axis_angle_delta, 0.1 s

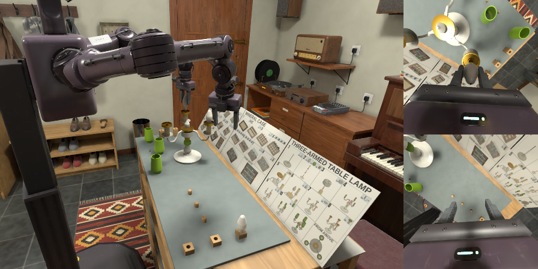R 530 -362 369, 18 11 -98, 53 -85 0, 68. L 648 150 306, 0 1 -100, -28 96 0, 33. Base. Camera -22 -1033 714, 50 76 -41, 84 -55 1

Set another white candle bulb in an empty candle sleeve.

right position: 0.0 0.0 0.0
left position: -0.1 0.0 0.0; gripper: 0.0
base: 0.0 0.0 0.0
